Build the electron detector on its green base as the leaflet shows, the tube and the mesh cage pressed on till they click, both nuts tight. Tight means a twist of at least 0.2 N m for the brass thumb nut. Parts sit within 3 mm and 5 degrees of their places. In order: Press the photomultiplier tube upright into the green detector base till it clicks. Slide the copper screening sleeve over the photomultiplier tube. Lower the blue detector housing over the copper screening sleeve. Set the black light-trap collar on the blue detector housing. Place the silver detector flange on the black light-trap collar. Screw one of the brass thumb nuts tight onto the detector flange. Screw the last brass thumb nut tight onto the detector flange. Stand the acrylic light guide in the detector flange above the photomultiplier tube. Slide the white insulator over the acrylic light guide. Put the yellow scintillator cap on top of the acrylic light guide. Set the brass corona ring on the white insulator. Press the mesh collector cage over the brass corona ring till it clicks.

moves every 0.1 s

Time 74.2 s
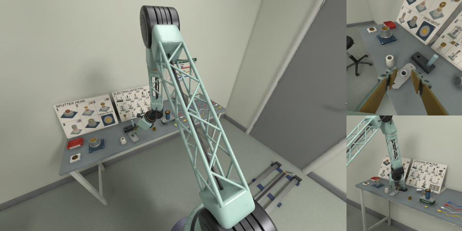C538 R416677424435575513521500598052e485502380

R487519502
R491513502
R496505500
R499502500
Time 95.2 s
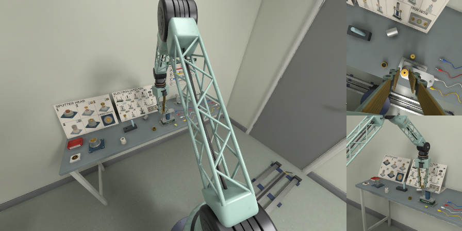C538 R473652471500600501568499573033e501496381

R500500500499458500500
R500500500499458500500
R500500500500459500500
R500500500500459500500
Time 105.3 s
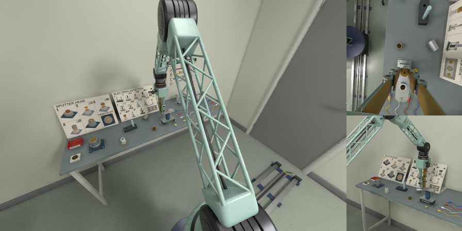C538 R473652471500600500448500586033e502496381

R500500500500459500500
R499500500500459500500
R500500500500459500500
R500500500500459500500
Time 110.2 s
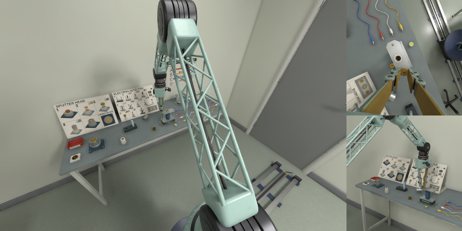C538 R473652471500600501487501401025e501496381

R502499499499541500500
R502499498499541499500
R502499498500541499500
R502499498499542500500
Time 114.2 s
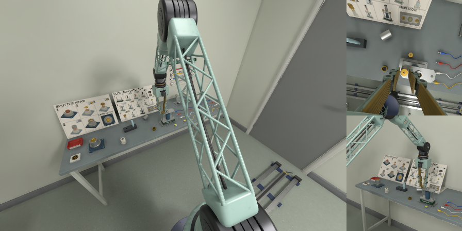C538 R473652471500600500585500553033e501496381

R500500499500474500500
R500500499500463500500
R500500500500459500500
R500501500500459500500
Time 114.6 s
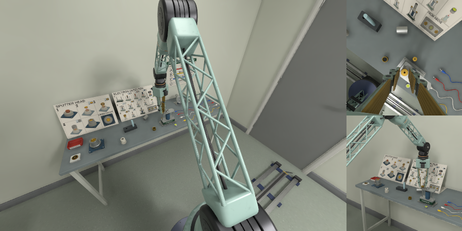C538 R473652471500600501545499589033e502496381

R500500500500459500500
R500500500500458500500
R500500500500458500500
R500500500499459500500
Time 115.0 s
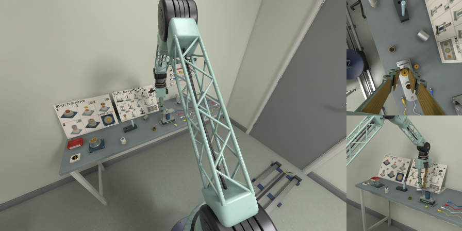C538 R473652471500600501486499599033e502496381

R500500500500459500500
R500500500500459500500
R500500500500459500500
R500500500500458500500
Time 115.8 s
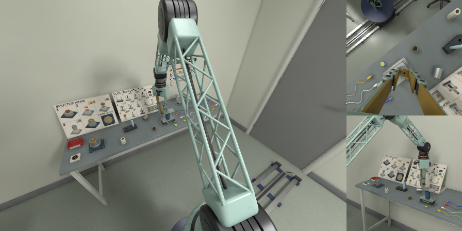C538 R473652471500600500402500521033e502496382

R500500500500458500500
R500500500500458500500
R500500500500459500500
R500500500500459500500
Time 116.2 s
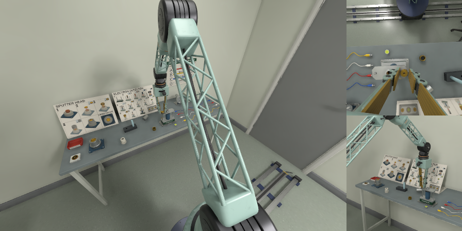C538 R473652471500600499408499462033e502496382

R500499500501459500500
R500500500500459500500
R500500500500459500500
R500501501500459500500
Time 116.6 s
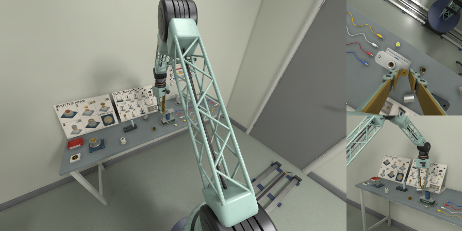C538 R473652471500600500446500416033e502496381

R500500500500459500500
R500500500500458500500
R500500500500458500500
R500500500500459500500
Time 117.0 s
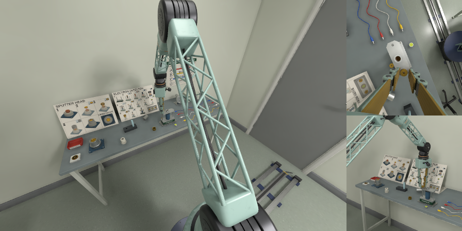C538 R473652471500600500504500400033e501496382

R500500500501459500500
R500500500501459500500
R500500500500459500500
R500500500500458500500
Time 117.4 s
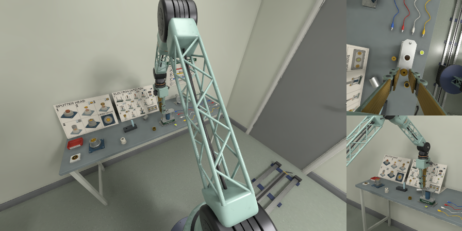C538 R473652471500600500561500420033e501496381

R500500500500458500500
R500499500500459500500
R500500500500459500500
R500500500500459500500
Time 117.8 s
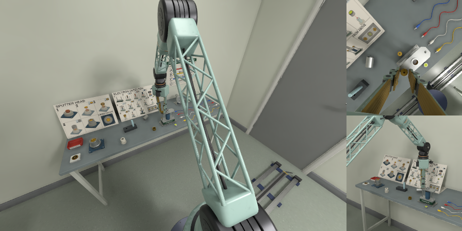C538 R473652471500600500595500470033e501496381

R500500500500459500500
R500500500500471500500
R500500500500487500500
hold
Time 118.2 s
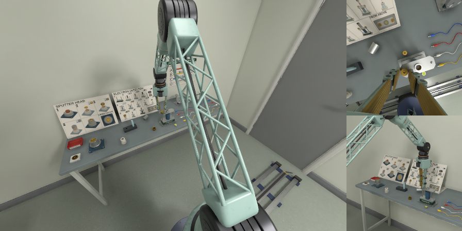C538 R473652471500600500600500504033e502496381

R500500500500501500467
hold
hold
hold
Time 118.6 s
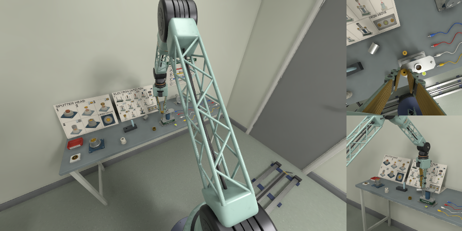C538 R473652471500600500600500503025e502496381

hold
R500500500500512500500
R500500500500528500500
R500500500500539500500
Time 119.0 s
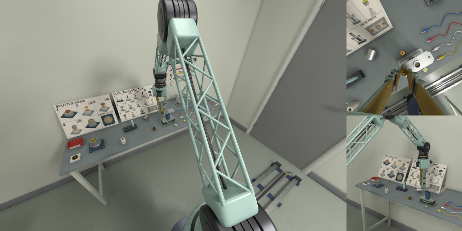C538 R473652471500600500597500477025e501496381

R500500500500541500500
R501500500500541500500
R501500500500541500500
R501500500500541500500
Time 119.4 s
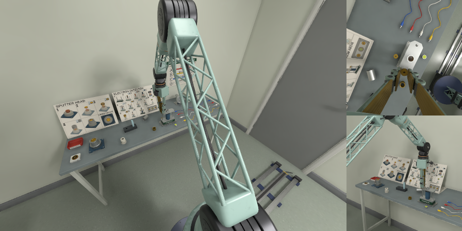C538 R473652471500600500567500425025e501496381

R501500499500542500500
R501500499500542500500
R501500499500541500500
R501500499500541500500
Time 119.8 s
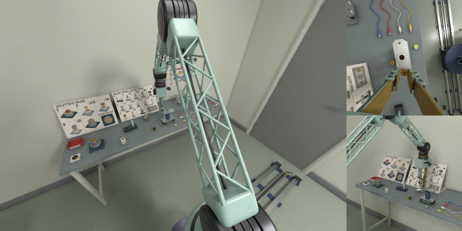C538 R473652471500600500512500401025e501496381

R501500499500541500500
R501500499500542500500
R501500499499542500500
R501500499499541500500
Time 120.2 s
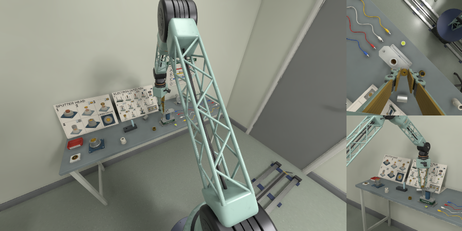C538 R473652471500600500453500412025e501496381

R501500498499541500500
R501500498500541500500
R501500498499541500500
R501500498499542500500
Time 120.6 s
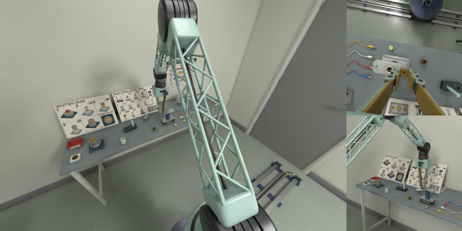C538 R473652471500600500411500455025e502496381

R501500498499542500500
R501500498499541500500
R501500498499541500500
R500500498499541500500
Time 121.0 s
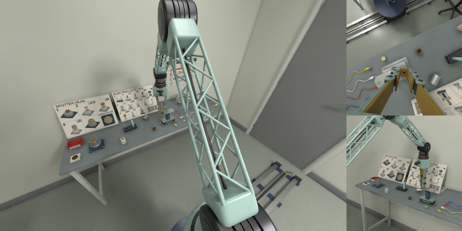C538 R473652471500600500401500514025e502496381

R500500498500541500500
R500500498500542500500
R500500498499542500500
R500500498499541501500
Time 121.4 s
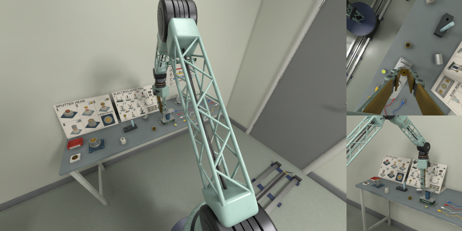C538 R473652471500600500427500568025e501496381

R500499498499541501500
R500499498500541500500
R500499498500541500500
R500499499500541500500
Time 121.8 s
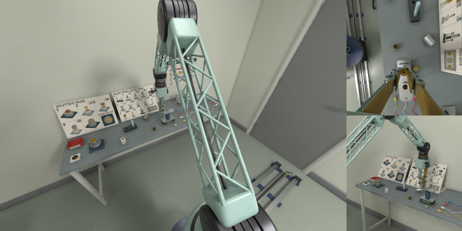C538 R473652471500600501478499598025e501496381

R500499499499542501500
R500499499500542501500
R500499499500541501500
R500499499500541500500
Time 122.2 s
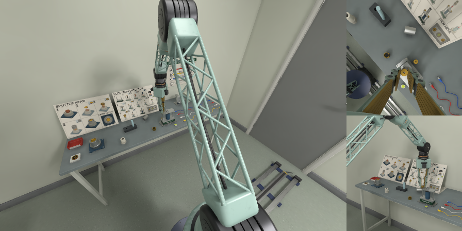C538 R473652471500600501538500592025e502496381

R500499499500541500500
R500499499500541500500
R500499499500539500500
R500499499500527500500
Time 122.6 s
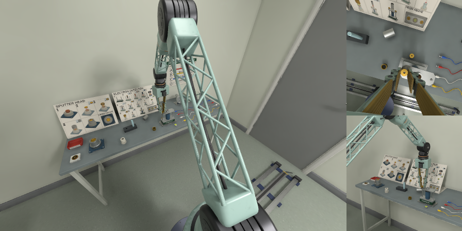C538 R473652471500600501583500556025e501496381

hold
hold
hold
R500499499500499500510
R500499499500499500508
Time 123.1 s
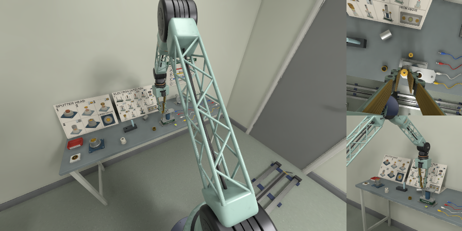C538 R473652471500600501585500553026e501496381

hold
hold
R500501500500492500500
R500500500500477500500
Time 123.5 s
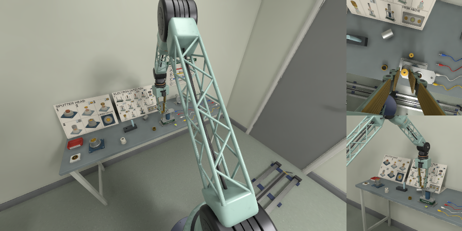C538 R473652471500600501580500560033e501496381

R500500500500464500500
R500500500499459500500
R500500500499459500500
R500500501500459500500
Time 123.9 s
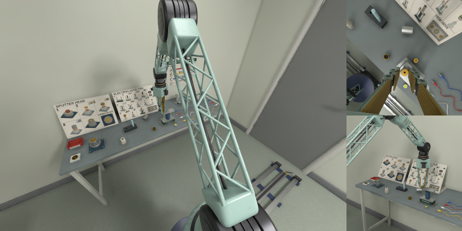C538 R473652471500600500533500594033e502496381

R500500500500459500500
R500500500500459500500
R500500500500459500500
R500499500500460500500
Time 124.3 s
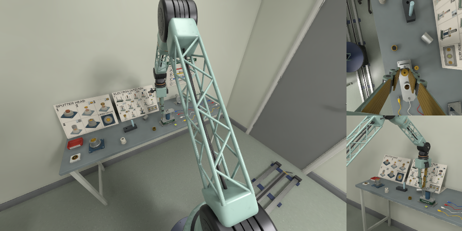C538 R473652471500600500473500596033e501496381

R500500500500459500500
R500501500500459500500
R500500500500459500500
R500500500500459500500
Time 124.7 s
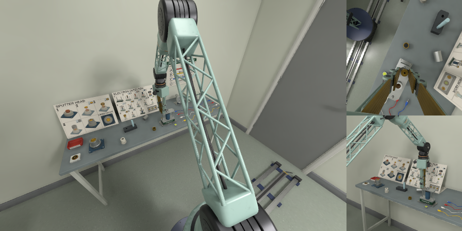C538 R473652471500600500424500564033e502496381

R500500500500459500500
R500500500500458500500
R500500500500458500500
R500500500500458500500
